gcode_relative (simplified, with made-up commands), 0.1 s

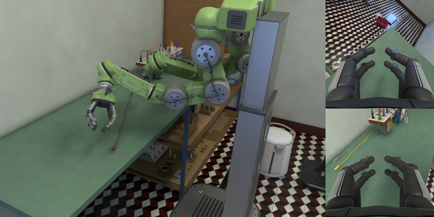R 464 -51 184, 51 -66 -55, -83 -55 -10, 22, tips 18 -19 146, 18 19 147, -18 20 146, -18 -19 146. L 371 506 163, -34 69 -64, 73 62 28, 22, tips 18 19 146, 18 -19 147, -18 -19 146, -18 19 146. Base. Camera -298 1287 742, 41 -80 -44, -88 -47 3

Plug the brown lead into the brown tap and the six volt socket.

T1 G91 G1 X-0.5 Y-0.8 Z-9.1 A0.0 B0.0 C0.0 S22.3
T2 G91 G1 X-0.6 Y-0.8 Z-9.4
